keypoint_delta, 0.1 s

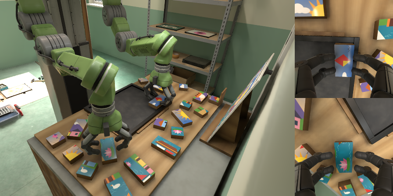R -102 440 372, 0 100 0, 96 0 29, 48, tips 18 -32 131, 18 32 130, -18 32 130, -18 -32 130. L 72 432 636, 0 100 0, 79 0 -62, 38, tips 18 27 130, 18 -26 130, -18 -27 130, -18 26 130. Base. Camera 1323, 3 55 83, 100 -5 0

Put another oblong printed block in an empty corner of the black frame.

R500508500495500499504499502t500500500i500500500m500501500r500500500 L502509501489501508512501490t500495498i500507497m500508497r500493497 B500500500
